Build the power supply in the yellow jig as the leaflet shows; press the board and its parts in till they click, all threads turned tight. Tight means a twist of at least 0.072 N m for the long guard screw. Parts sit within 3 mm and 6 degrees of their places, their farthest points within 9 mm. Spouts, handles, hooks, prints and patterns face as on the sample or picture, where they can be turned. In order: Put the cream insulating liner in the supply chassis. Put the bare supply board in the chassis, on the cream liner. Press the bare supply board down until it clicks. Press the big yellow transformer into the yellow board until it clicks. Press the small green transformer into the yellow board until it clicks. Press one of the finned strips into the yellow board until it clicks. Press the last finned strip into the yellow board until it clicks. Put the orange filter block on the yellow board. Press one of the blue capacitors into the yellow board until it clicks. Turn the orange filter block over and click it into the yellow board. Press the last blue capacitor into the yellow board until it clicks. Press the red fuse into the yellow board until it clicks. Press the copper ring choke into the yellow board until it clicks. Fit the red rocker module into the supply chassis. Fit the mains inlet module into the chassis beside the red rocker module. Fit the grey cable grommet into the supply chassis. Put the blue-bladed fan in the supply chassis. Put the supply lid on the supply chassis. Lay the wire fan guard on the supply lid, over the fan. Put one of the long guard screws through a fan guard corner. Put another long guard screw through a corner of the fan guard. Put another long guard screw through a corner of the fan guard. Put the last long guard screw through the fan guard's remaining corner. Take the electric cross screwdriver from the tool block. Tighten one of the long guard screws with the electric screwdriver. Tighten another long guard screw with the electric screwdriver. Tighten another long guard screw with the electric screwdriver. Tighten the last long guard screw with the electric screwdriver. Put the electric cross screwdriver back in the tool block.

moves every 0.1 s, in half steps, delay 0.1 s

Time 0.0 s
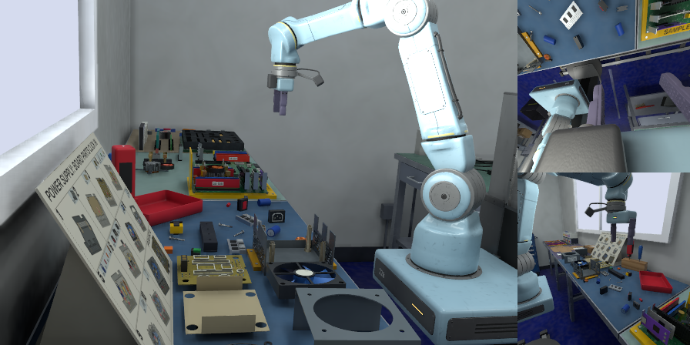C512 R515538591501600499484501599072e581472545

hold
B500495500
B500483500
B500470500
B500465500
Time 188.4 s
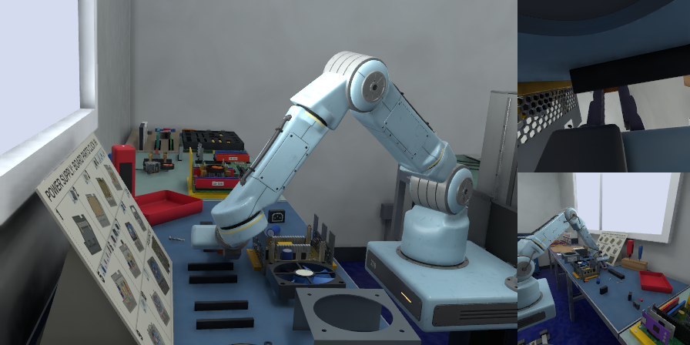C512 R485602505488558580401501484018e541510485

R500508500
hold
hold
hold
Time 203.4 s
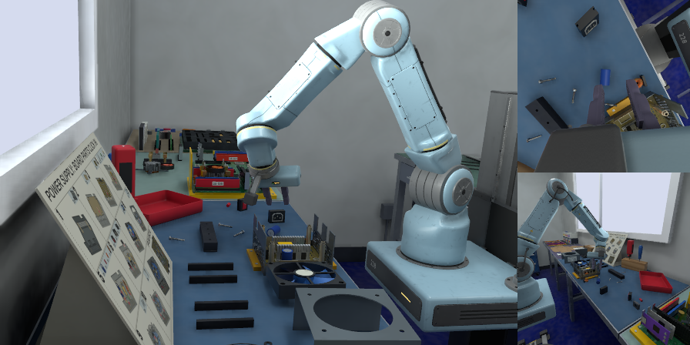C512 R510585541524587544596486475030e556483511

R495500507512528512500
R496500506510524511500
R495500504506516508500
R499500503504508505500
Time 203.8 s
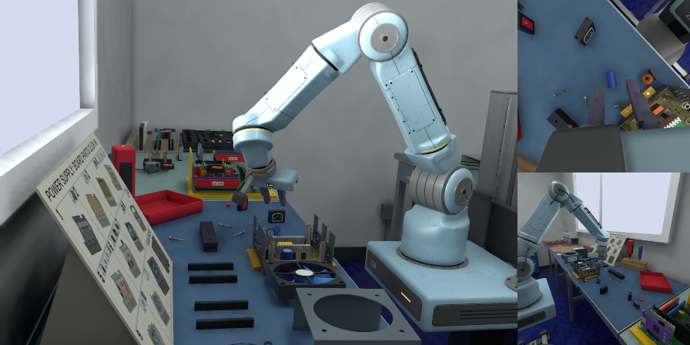C512 R509585543526585547590497456030e554485507

hold
R500500500
hold
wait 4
R500520500
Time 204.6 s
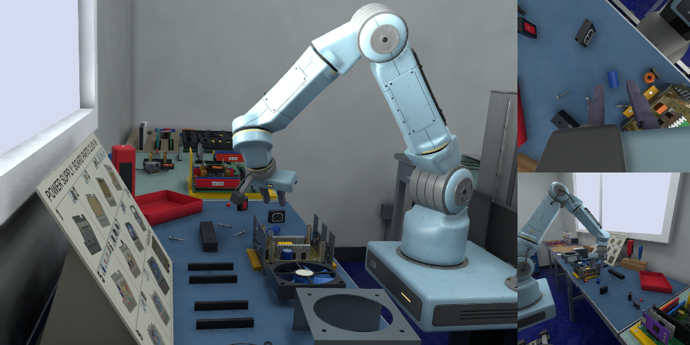C512 R509585543526584547589499454030e554486507

R500542500
R500554500
R500554500
R500554500
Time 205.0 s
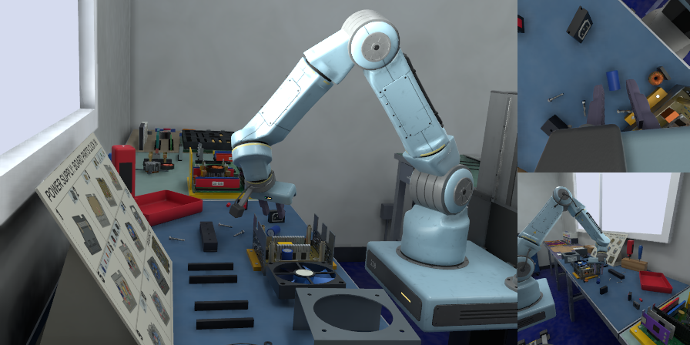C512 R509594543526584547589499454030e550489505

R500548500
R502536499498500501500
R500526500
R502514499
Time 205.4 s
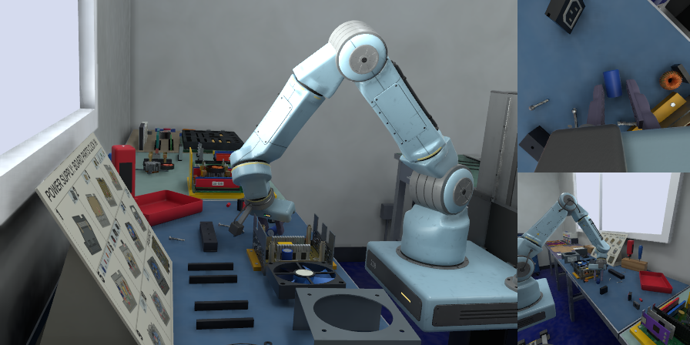C512 R509603543525585547589499454030e544495502

R504504498
hold
R502498499
R502500499500500500470
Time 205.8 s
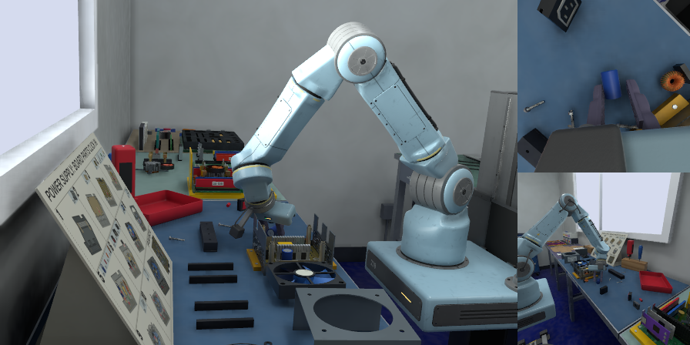C512 R509604543525585547589499454030e543496502

hold
R500500500
hold
hold
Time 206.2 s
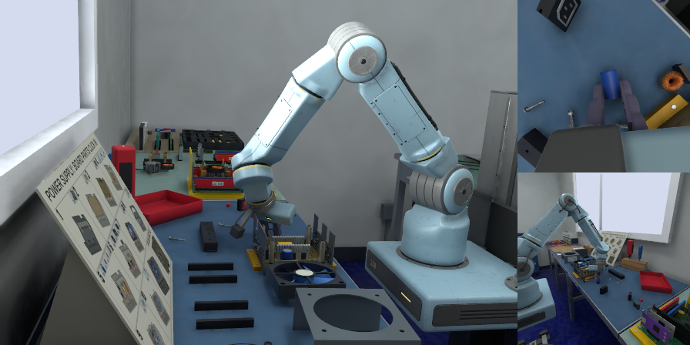C512 R510604543525585547589499454021e543496502

hold
hold
hold
R499490498493498499500
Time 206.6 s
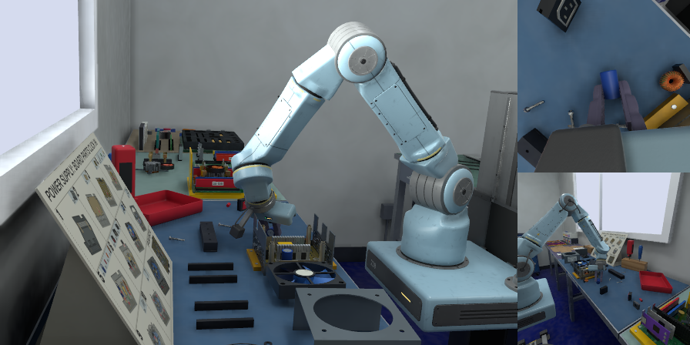C512 R510604543525585547589499454020e543496502

R499480498483496497500
R499480498474494497500
R498488496470492497500
R498494496468492498500
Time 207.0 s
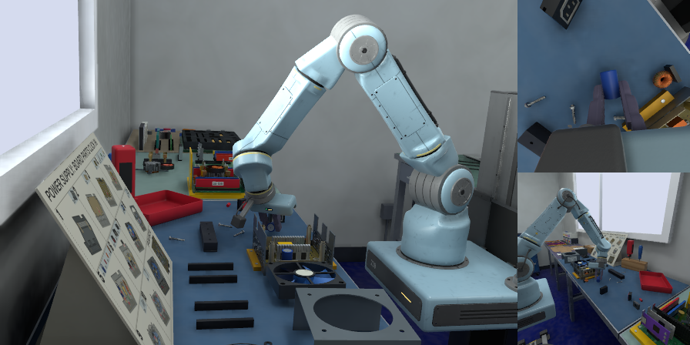C512 R509601542525590535590492458020e545491509

R496494495463492498500
R496494495462490499500
R497494495462490500500
R497494495463490502500e505488571
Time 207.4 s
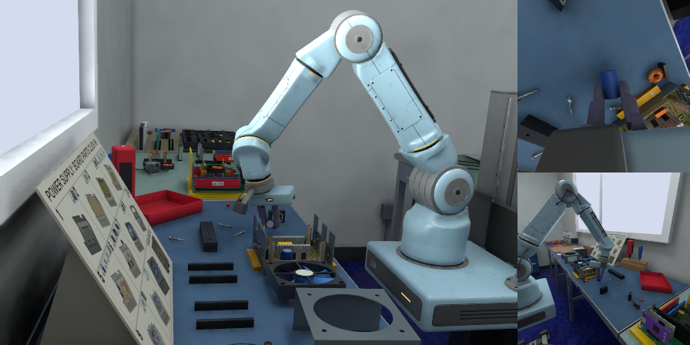C512 R509600541524596512593481468020e546487523

R497494495463490502500
R498492496463490502500
R497492495463490502500
R497494495463490502500
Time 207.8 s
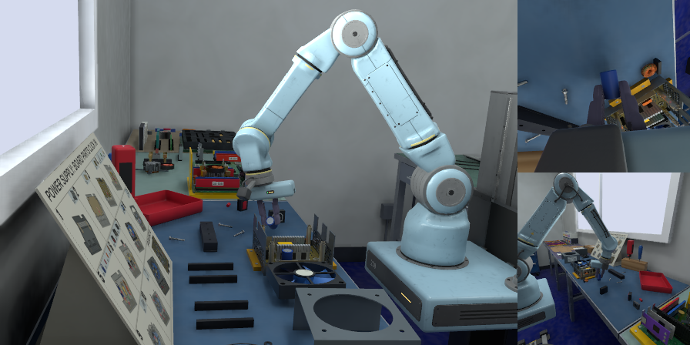C512 R508598540522597487595476481020e548485537

R496496495464490504500
R496496497462490505500
R498496496463490507500
R497498495463492507500
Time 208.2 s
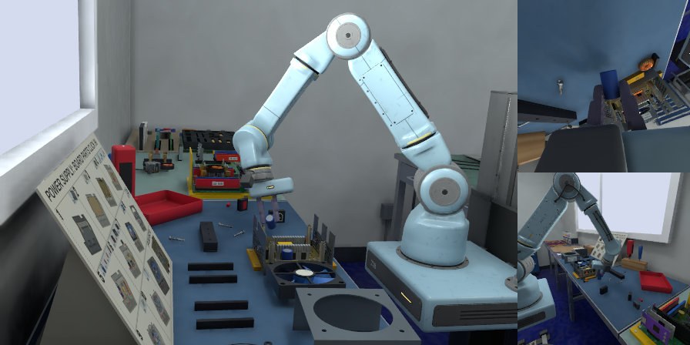C512 R507597539520590462597476494020e547486549

R497498495463492507500
R496498497464492509500
R498496496464492509500
R498496496464492509500
